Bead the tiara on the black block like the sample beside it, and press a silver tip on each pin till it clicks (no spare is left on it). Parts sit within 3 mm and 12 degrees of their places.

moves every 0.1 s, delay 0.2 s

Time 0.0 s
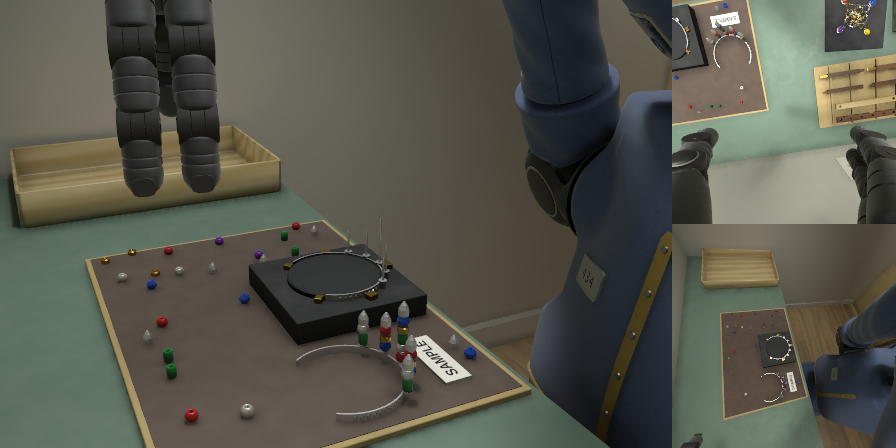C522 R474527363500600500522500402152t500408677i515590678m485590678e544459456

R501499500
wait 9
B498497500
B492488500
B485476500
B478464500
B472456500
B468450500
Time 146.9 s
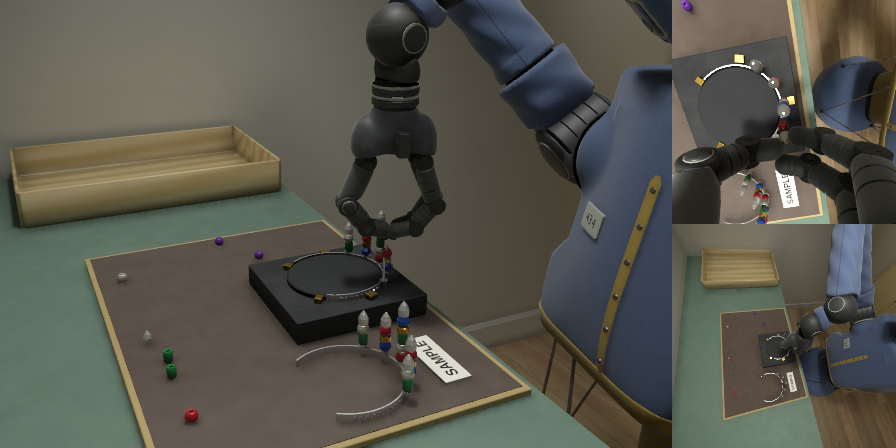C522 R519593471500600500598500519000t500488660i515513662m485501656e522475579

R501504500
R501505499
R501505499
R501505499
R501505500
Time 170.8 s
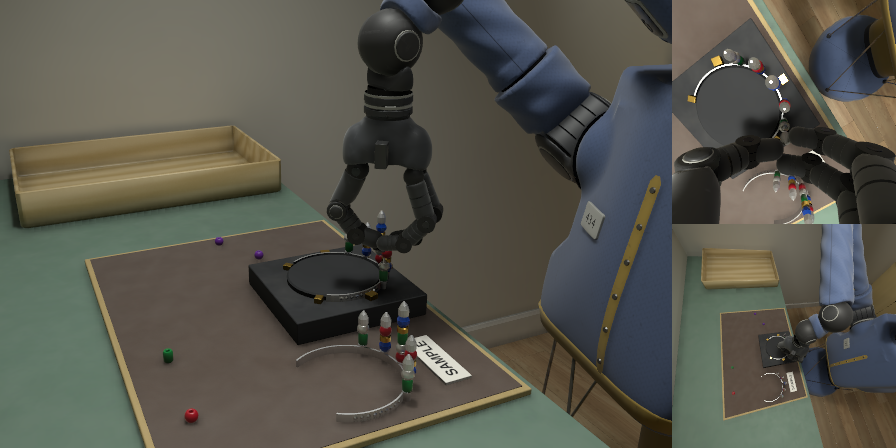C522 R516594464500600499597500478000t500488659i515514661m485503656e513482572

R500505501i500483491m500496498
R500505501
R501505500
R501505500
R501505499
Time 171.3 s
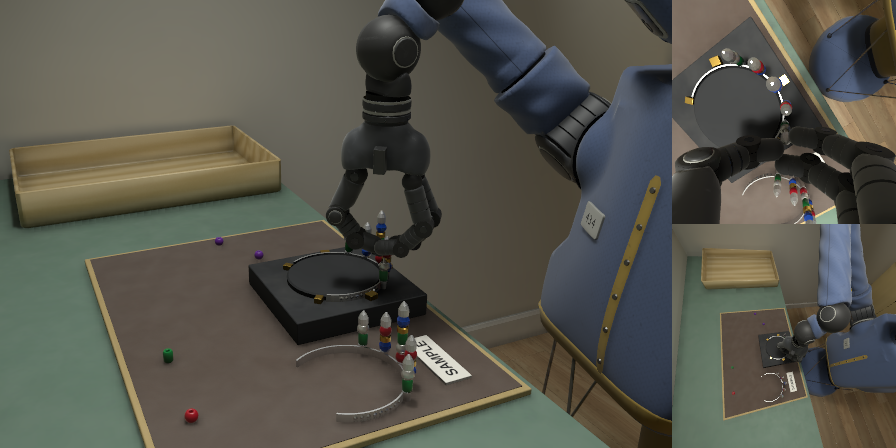C522 R516596464500600499597500478000t500488659i515514662m485501656e512483572

R501505499t500514491i500482490m500496498
R502505499
R502506499
R501507499
R501507499e498503499
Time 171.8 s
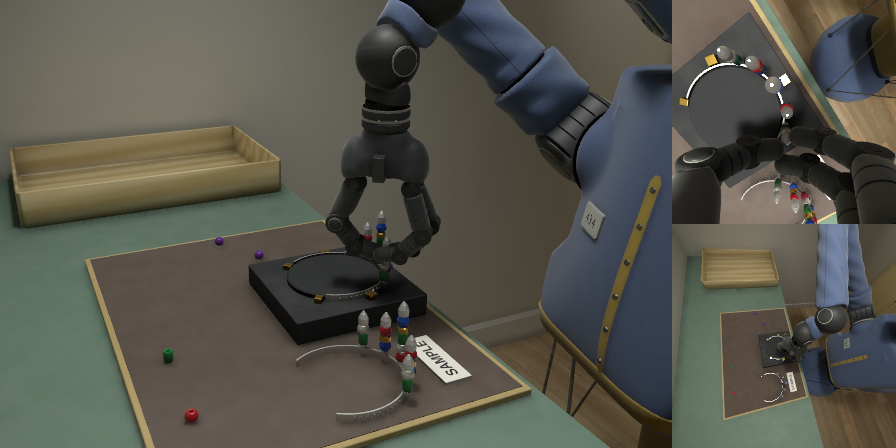C522 R516599464500600500597500477000t500488659i515514662m485501656e510484572

R501507499
Rt500515491i500483492
hold
hold
R502502500t500509495i500489496m500498499
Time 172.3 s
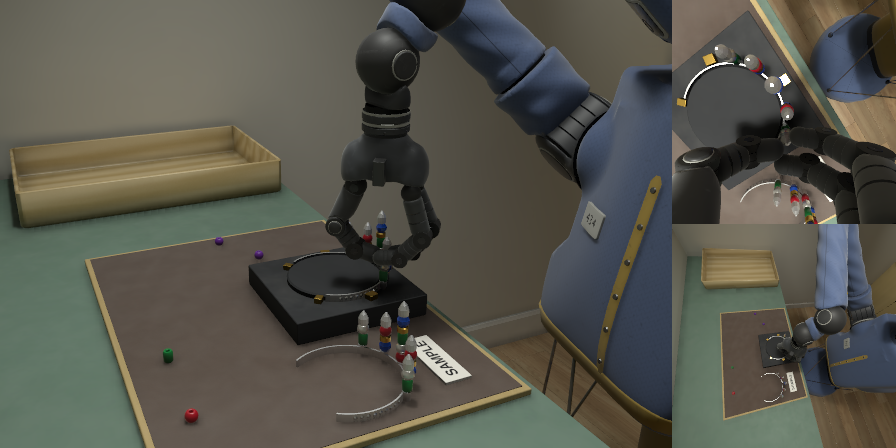C522 R516600464500600500597500477000t500488659i515515661m485501656e510484571

R502498500t500502500i500498500m500499500
R501498499t500499500i500501500m500501500
R501496499t500497500i500503500m500503500
R501490499t500496500i500504500m500504500
R501482499t500494500i500506500m500510501
R501471499t500494499i500504499m500514502
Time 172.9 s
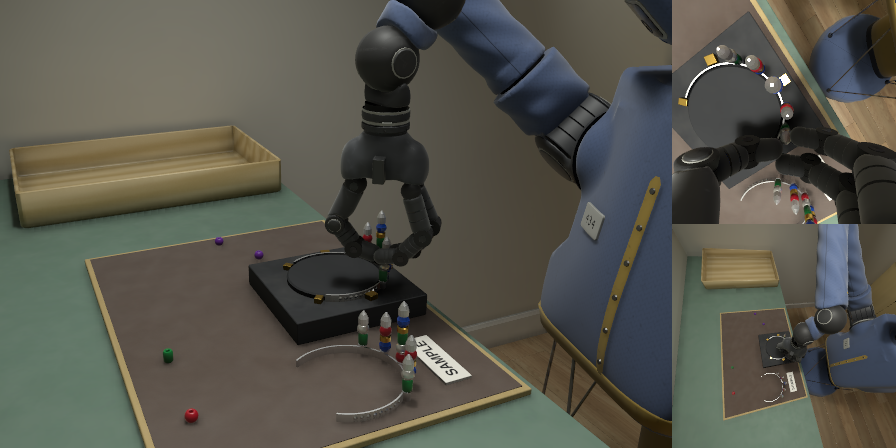C522 R516598464500600500597500478000t500486659i515516661m485503656e511484572

R500462499t500498499i500499499m500510502e518483505
R497456498t500492500i500506499m500514502e522480504
R495455496t500484502i500514500m500519502e521481501
R493456495t500481506i500522512m500524512e520484498
R491457494t500479515i500520516m500526518e520484496
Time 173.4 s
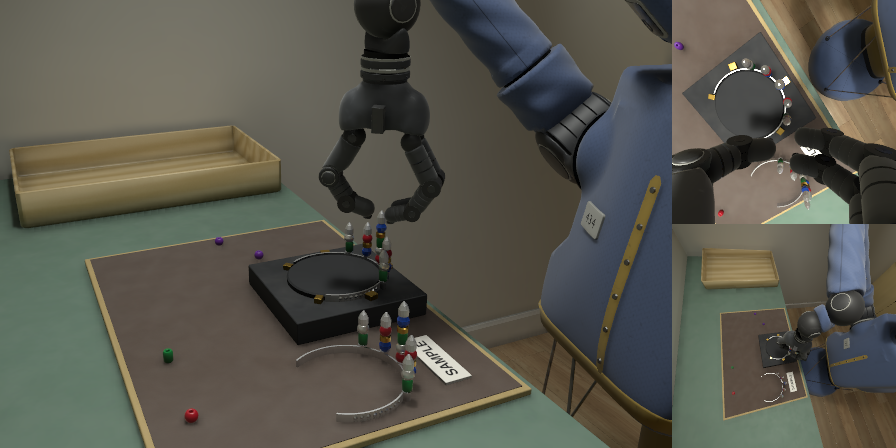C522 R515581464500600499597500478022t500477659i515522660m485520659e518477574

R490462494t500475515i500524513m500521513e523482493
R491469494t500473510i500524506m500521506e529477492
R494478496t500473503i500524502m500527502e524481493
R498485498t500472500i500527501m500525502
R499494499t500474500i500521502m500526501
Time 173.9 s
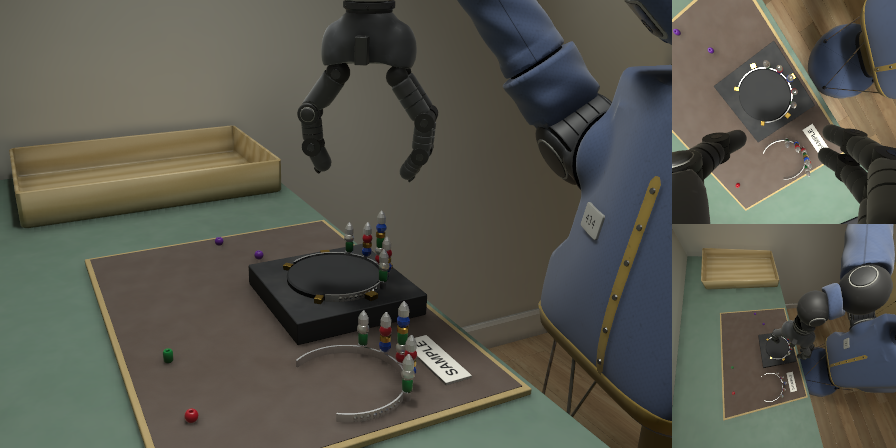C522 R510562461500600499597500478098t500438677i515560678m485558677e531467573

Rt500483500
Rt500494499i500509499m500510499
R502499499t500499499i500506499
hold
Rt500499500
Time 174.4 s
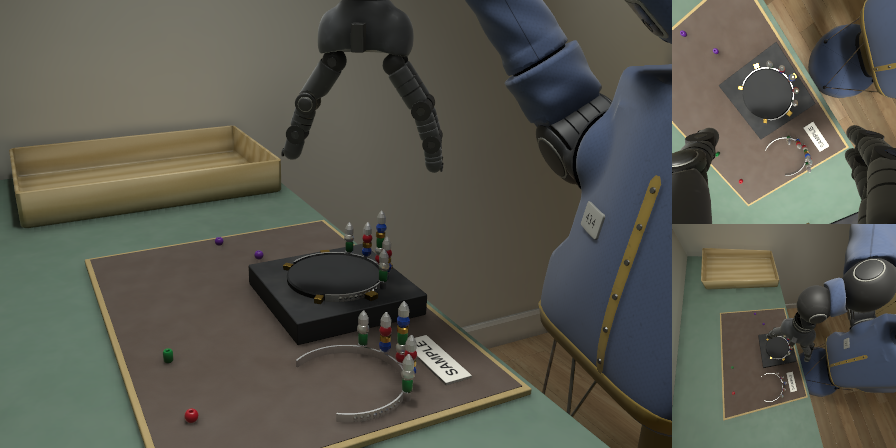C522 R509559461500600499597500478152t500409677i515588679m485589678e534464572

hold
hold
hold
hold
hold
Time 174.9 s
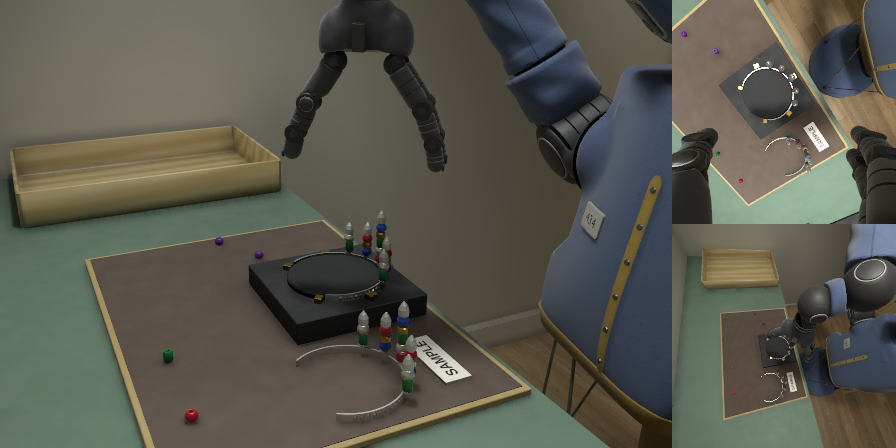C522 R509559461500600499597500478152t500408677i515591678m485590678e534464572

hold
hold
hold
hold
hold
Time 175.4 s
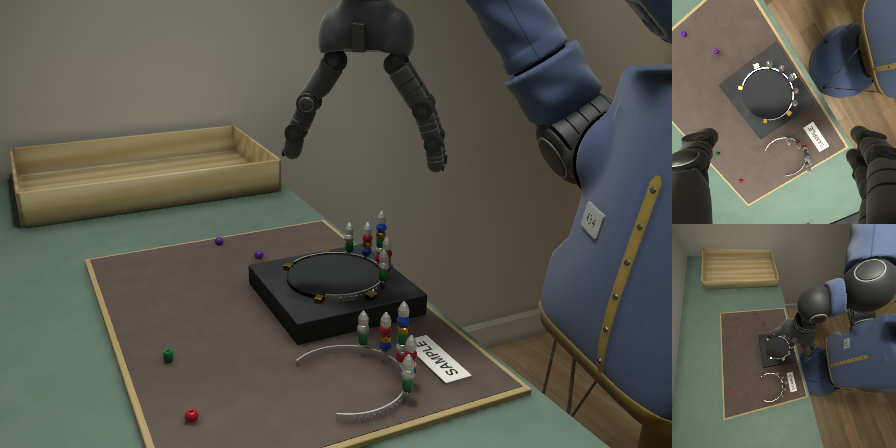C522 R509559461500600499597500478152t500408677i515591678m485590678e534464572

done
